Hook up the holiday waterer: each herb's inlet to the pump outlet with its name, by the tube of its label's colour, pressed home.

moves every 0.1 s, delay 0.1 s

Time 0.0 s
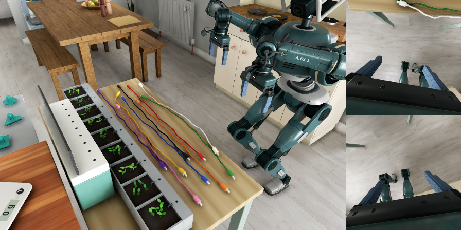C537 R557637543500600500459501591110e559593618 L575633438500600500460500592110e647590419

hold
R500499500 L500499500
R500495500e500495500 L500495500e500495500
R500489500e500489500 L500489500e500489500
R500484500e500483500 L500484500e500483500
R500480500e500480500 L500480500e500480500
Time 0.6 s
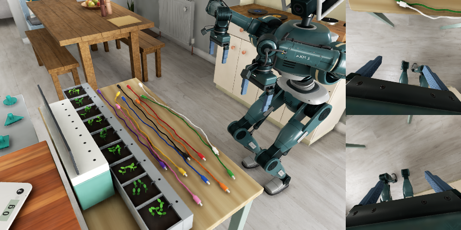C537 R557635543500600500459501591110e559591618 L575630438500600500460500592110e647587419

R500476500e500478500 L500476500e500478500
R500474500e500477500 L500473500e500477501
R500476500e500478500 L500476500e500478501
R500479500e500479500 L500479500e500480500
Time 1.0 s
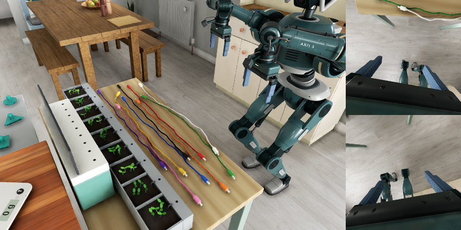C537 R557624543500600500459501591110e559582618 L575620438500600500460500592110e647578419

R500480500e500480500 L500480500e500480500
R500481500e500480500 L500481500e500480500
R500480500e500480500 L500480500e500480500
R500481500e500480500 L500481500e500480500
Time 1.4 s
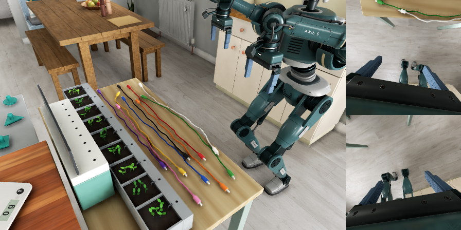C537 R557615543500600500459500591110e559573618 L575611438500600500460500592110e647569419

R500480500e500480500 L500480500e500480500
R500480500e500480500 L500480500e500480500
R500480500e500480500 L500480500e500480500
R500480500e500480500 L500480500e500480500
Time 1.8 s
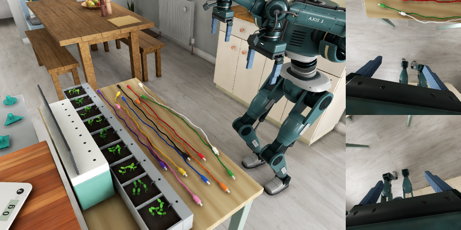C537 R557607543500600500459500591110e559564618 L575602438500600500460500592110e647560419

R500481500e500480500 L500481500e500480500
R500481500e500481500 L500481500e500480500
R500480500e500481500 L500480500e500480500
R500481500e500481500 L500481500e500481500
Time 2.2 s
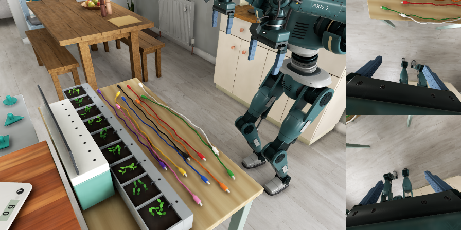C537 R557598543500600500459501591110e559555618 L575593438500600500460500592110e647551419

R500481500e500481500 L500481500e500481500
R500481500e500481500 L500482500e500481500
R500481500e500481500 L500481500e500481500
R500483500e500482500 L500483500e500482499
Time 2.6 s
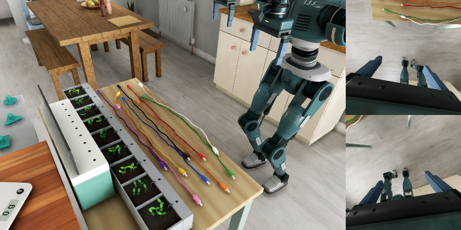C537 R557589543500600500459500591110e559547618 L575585438500600500460500592110e647543419

R500487500e499483501 L500487500e500483499
R500493500e499489501 L500493500e500489499
hold
hold
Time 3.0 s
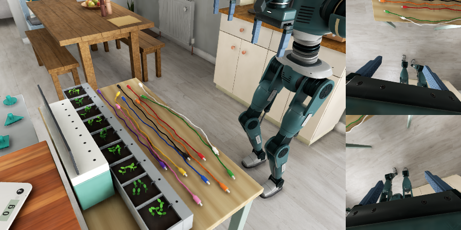C537 R557584543500600499459501591110e559540618 L575579438499600500460500592110e647536419

hold
hold
hold
B501500500
B506500501
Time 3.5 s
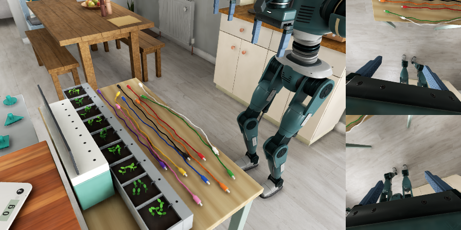C537 R557584543500600500459501591110e559540618 L575579438500600500460500592110e647536419

B515499503
B524499506
B533499508
B541498509
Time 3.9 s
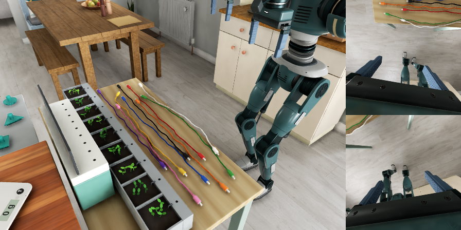C537 R552584541500600499459501591110e553540615 L571579436499600500459500591110e643536417

B548498510
B553498512
B558498513
B563498514
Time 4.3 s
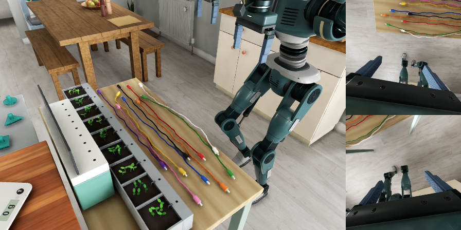C537 R533584530500600499456501590110e532540604 L555579425499600500456500590110e628536409

B567498515
B569497515
B570497515
B569498516
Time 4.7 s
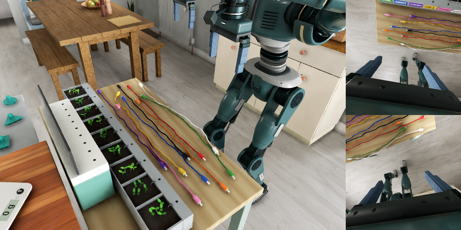C537 R507584513500600500452500588110e503540587 L534579410500600500452500588110e608536396

B568498516
B566498515
B563498514
B559498513
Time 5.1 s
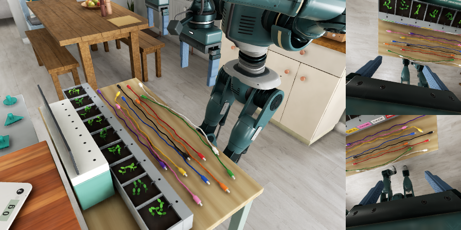C537 R481584494500600500448500585110e473540568 L513579392500600500448500585110e587536383

B553498511
B547498510
B540498509
B532498507
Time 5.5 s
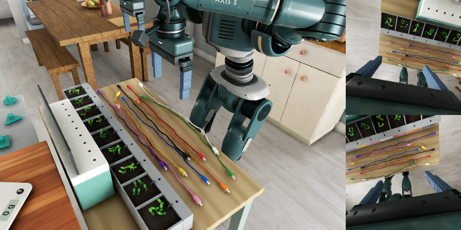C537 R461584479500600500445500583110e450540552 L496579378500600500445500584110e571536371

B523499505
B515500504
hold
hold
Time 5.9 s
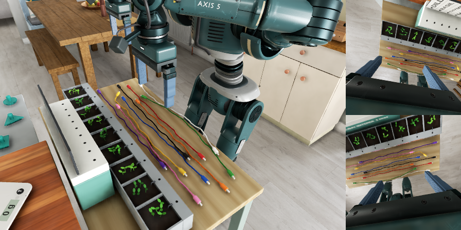C537 R452584471501600500443501582110e440540545 L488579371500600500444500583110e563536366

hold
hold
hold
hold
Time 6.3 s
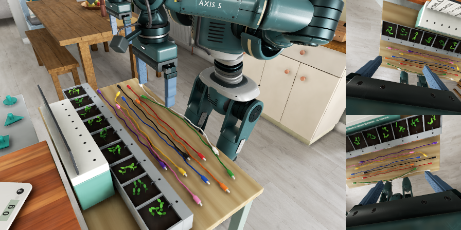C537 R452584471500600500443501582110e440540545 L489579371500600500444500583110e564536366

hold
hold
hold
R502501499499500499500
R505502497498501497500
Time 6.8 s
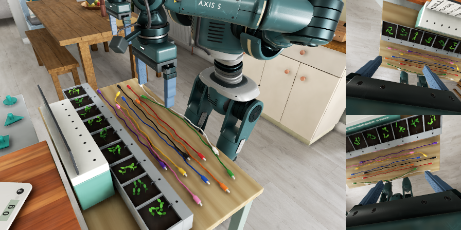C537 R452584471500600500443501582110e440540545 L489579371500600500443500582110e563536365

R508503494498502496500
R511504491497503494500e500499499
R515506489495505491500
R519506487494506489500e499502501
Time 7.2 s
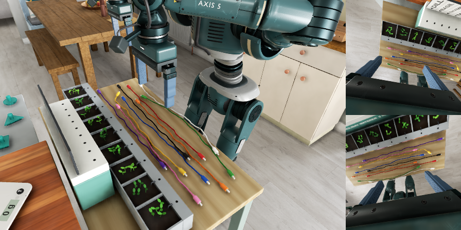C537 R455585469506600496446507584110e440540544 L489579371500600500443500582110e563536365

R522505485494507487500e499502500
R525504483493509485500e500501500
R528503481493511483500e499504500
R529501479493513481500e498505500
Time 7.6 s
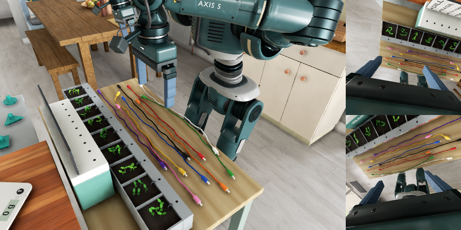C537 R465587462524596485458524588110e439541544 L489579371500600500443500582110e563536365

R530499477493515478500e498505500
R530495475493517476500e499504500
R528491473494519474500e498507500
R524488472496522472500e498507500
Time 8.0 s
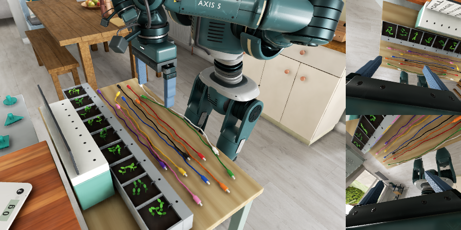C537 R478587452548582468489541590110e439543544 L489579371500600500443500583110e563536365

R519486471497524470500e499505500
R513484470499526469500e499505499
R505484469500528468500e498508500
R496486468502530467500e498507499
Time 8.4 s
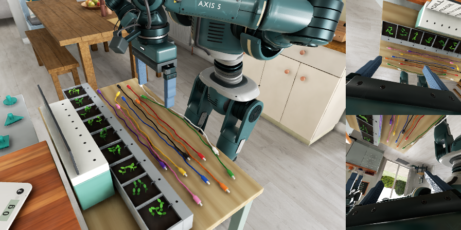C537 R486581440563556446539538584110e438545543 L489579371500600500443500582110e563536365

R486489469504532466500e498508500
R478494471505534465500e498508501
R469502475507535465500e498508501
R461510480508536465500
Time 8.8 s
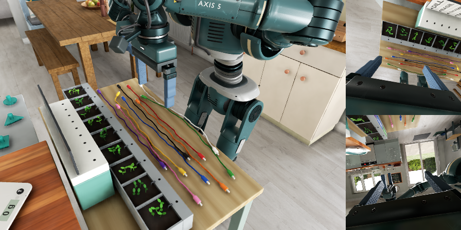C537 R481576426552529420584501554110e437548543 L489579371500600500443500582110e563536365

R455519487509537466500
R452529495511539467500e499506501
R451538503513539469500e499506499
R451546513514539471500e499506499
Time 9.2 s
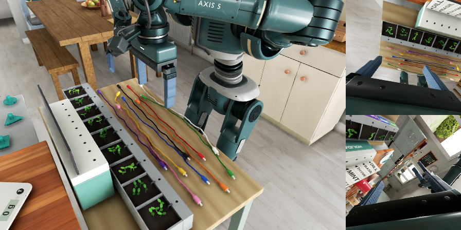C537 R463584420515525404587450501110e436552543 L489579371500600500443500582110e563536365

R454551524515540474500
R459555534516540476500
R465557544516540479500
R472556553517539482500e499505500
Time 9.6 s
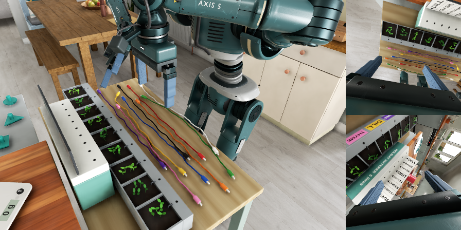C537 R443606430474548416544428446110e436555543 L489579371499600500443500582110e563536365

R480552560519538485500
R487546564520536488500
R494541568520533491500
R499533569520531494500e499503499
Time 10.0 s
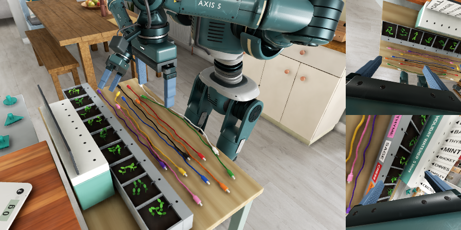C537 R434629455451575455487443419110e436558544 L489579371499600500443500582110e563536365

R504524568521529496500
R507516565521526498500
R510510561520523500500
R510504557519520501500
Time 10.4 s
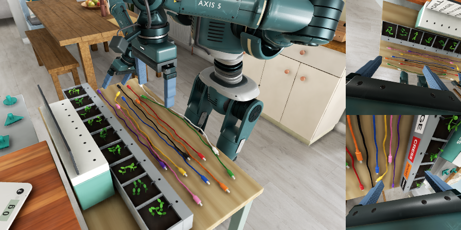C537 R435641484447585503448470420110e435560544 L489579371499600500443500582110e564536365

R511499551518517502500
R511495544517515502500
R510493538516512502500
R508492532514509502500
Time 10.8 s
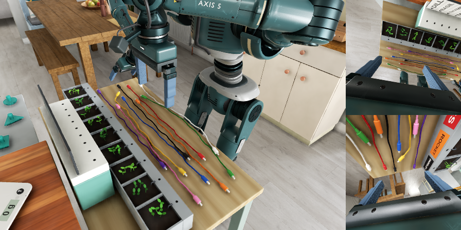C537 R440641507451578539428489432110e435562544 L489579371500600500443500582110e564536365

R507492526512508503500
R506492520509506503500
R505493515507504502500
R503495510505503501500
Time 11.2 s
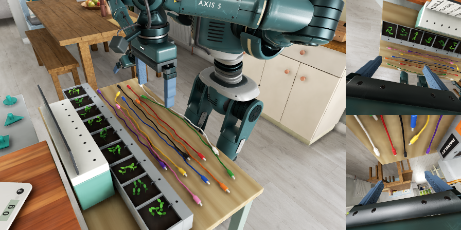C537 R443638519454568558420497440110e435563544 L489579371500600500443500582110e564536365

R501498505503502500500
hold
R500500500
hold
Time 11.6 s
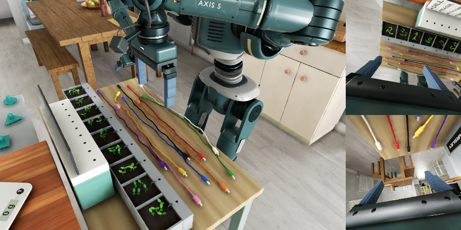C537 R444636522456564562418500442110e435563544 L489579371500600500443500582110e564536365

hold
R500501500500500500460 L502504502500502499460
R500502500500500500460 L504509504499505497460
R500504500500500500460 L507516507499509494460
R500506500500500500460 L509521510499513491460
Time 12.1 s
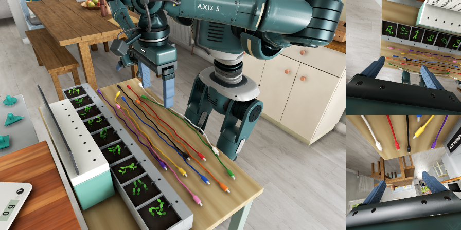C537 R444637522456564562418500442092e435564544 L490582372503600499448502585091e563536365

R500507500500500500460 L511525512498515490461
R500508500 L512527512498516490500
R500508500 L513527513498516490500
R500507499 L513528513498516489500
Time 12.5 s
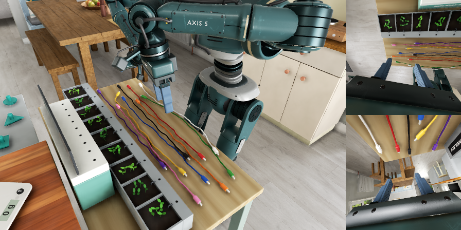C537 R444640522456564563418500442056e435565543 L495593377517598495469510595055e560539365

R500507499 L513529513498516489500e488505502
R500508500 L513529513498516490500
R500508501 L513529514498516490500
R500508500 L513530515498516489500
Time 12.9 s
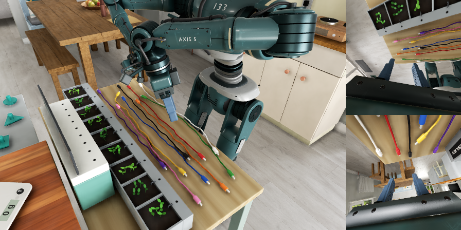C537 R444643522456564563418500442048e435567542 L500606383530594486495517599048e555542365

R500509500e499501493 L514530514499516489500
R500509500e499501494 L514530514499516490500
R500508499e500505496 L514530514498515490500
R501508500 L513530514498515490500
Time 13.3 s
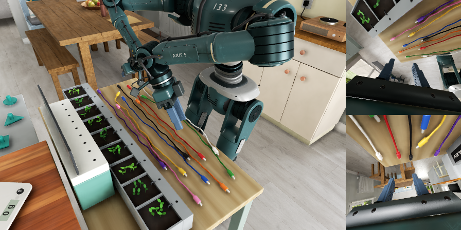C537 R444647522456564563418500442048e435568540 L506619389540588475522518596048e547547367

R500508500 L513530514498516490500e477513509
R500508500 L513530514498516490500e476512511
R500508500500499500500 L513529514498516490500
R500508500 L513529513498516489500
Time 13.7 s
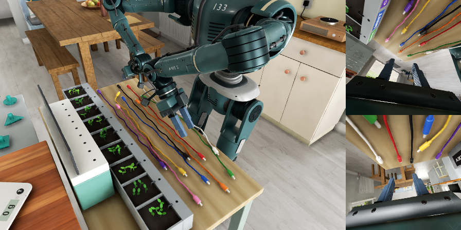C537 R444651522456564562418500442048e435571539 L512632396545580462547515587048e537553370

R500508500 L512528513499516490500
R500508500 L512528513499516490500
R500507500 L512527513498515490500
R500507500 L512527512498515490500
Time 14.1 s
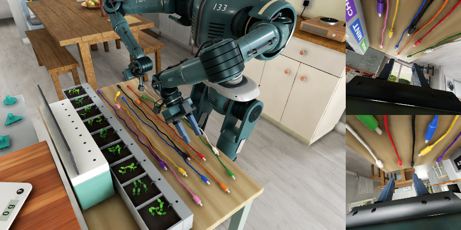C537 R444654522455564562419500442048e435573537 L517645401547572448568508573048e527562376

R500507500 L511525511499514491500
R500506500 L510523510499511493500
R501505500 L507517508499506496500
R501503500 L505511506500503498500
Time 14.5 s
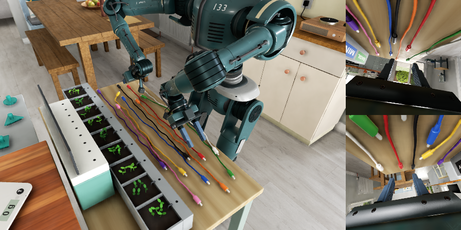C537 R444657522455564562419500442048e435575537 L522656406545565438581501559048e519572384

R500501500 L502506503
hold
L500500500
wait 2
R499503502500501500473 L501503498500500500473
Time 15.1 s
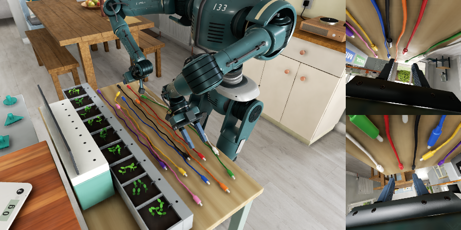C537 R444657522455564562419500442048e435576536 L522658407544564438582500558048e518575386

R497507505 L503506496
R495512508500501500500 L505511493
R494516510 L506515492e502505499
R496517509 L505517493
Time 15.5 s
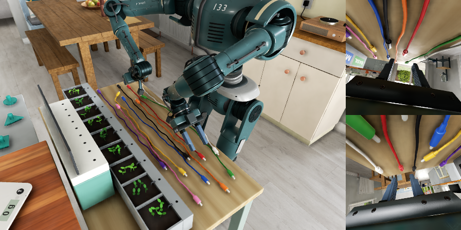C537 R443660524456564563418500443029e435577537 L524660406544564438582500558048e519577385

R498516505e502510502 L503516496
R499513502e503513503 L502514499
R499510500500500500479e503512504 L500511500500501500465
R500507500 L500506500
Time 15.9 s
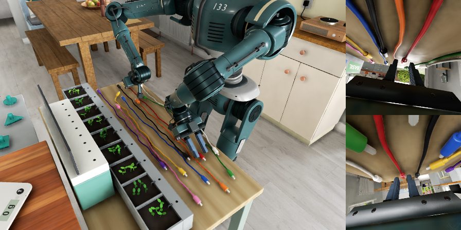C537 R441667526456564563418500443021e436581539 L525667404544564438582500558026e519580386

L500502500
L501502501
hold
hold
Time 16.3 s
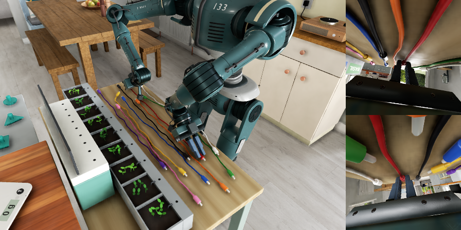C537 R441669527456564563418500443012e437583539 L525668403544564437582500557012e519581387

R500497500 L501498501
R500492500 L501493501
R499486500499500500500 L498485500501499501500
R499484501497501500500 L495479499501498503500
R497485503494502499500 L488476498502496506500
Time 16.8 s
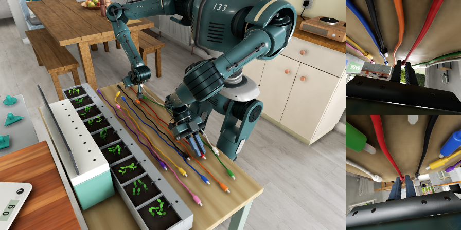C537 R441665527456564563418500443012e436581541 L525665404544565438582500557012e519579385

R496488504492503498500 L481474497503495508500
R495490504489504497500e508488535 L476471496504494510500
R494490504487505496500e514492544 L472469496505493512500
R493491505487505497500e517494544 L469468497505492513500
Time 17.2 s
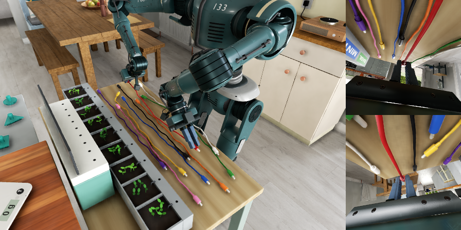C537 R440660528461573556416495447012e438575553 L517654402540572444577506563012e523568380

R493494505487504497500e519495540 L467468497505492513500
R494496504487504497500e519495534 L465469497505493513500
R494497503487505497500 L463469499506493513500
R494498501487505497500 L462469501506493512500
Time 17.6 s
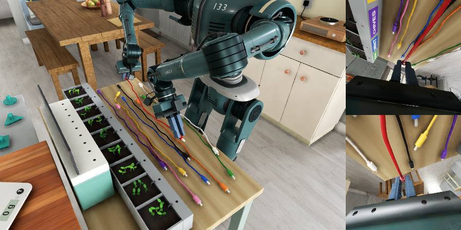C537 R437657530468585543412490454012e446572570 L503640401530583454567516572012e529557375

R495498499487505497500 L461469501505493512500
R495497496487504497500 L460470503505493513500
R496496493487504496500 L459471506505493513500e497486506
R497495490487505496500 L458471510505492513500
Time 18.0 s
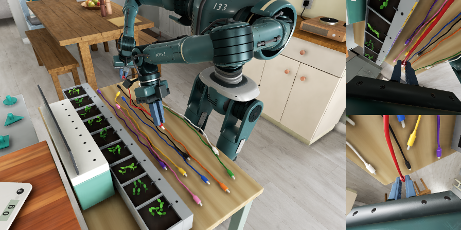C537 R434656530475593527408486463012e453570581 L486626402518592464556521581012e531551375

R498495487487505497500 L457472514505492513500
R500494483487504497500 L457475518505493513500
R501493479487504497500 L456477520505493513500
R502492475487505496500 L455479523506493513500e484494518
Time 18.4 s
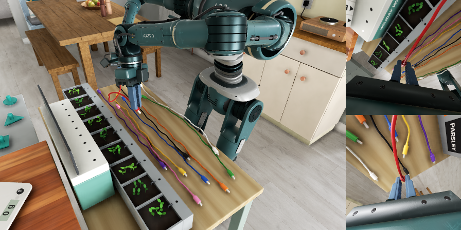C537 R433653524482598510405485472012e457569586 L468614407504596472542524588012e527547380

R502491472487505496500 L454481525506493513500
R502491470487504497500 L453483526505493514500
R502490468487504497500 L453486526505493514500
R502490467487505497500 L454487526505493513500
